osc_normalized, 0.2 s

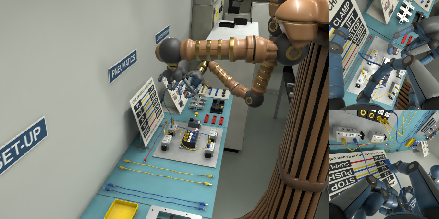R 575 -325 296, 36 71 -61, 25 55 79, 0, tips 0 29 136, 29 0 179, 0 -24 90, -30 0 179. L 624 -272 367, 0 -53 -85, -27 -82 51, 0, tips 0 6 163, 116 0 177, 0 -8 162, -127 0 172. Base. Camera 252 1447 1071, 22 -87 -44, -97 -26 2

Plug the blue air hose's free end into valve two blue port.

[-0.095, 0.030, 0.044, -0.014, 0.025, -0.001, 1.00, 0.000, 0.000, 0.000, 0.000, 0.000, 0.000, 0.000, 0.000, 0.000, 0.000, 0.000, 0.000, -0.005, -0.004, -0.009, 0.000, 0.000, 0.000, 1.00, 0.000, 0.000, 0.000, 0.000, 0.000, 0.000, 0.000, 0.000, 0.000, 0.000, 0.000, 0.000, 0.000, 0.000, 0.000]
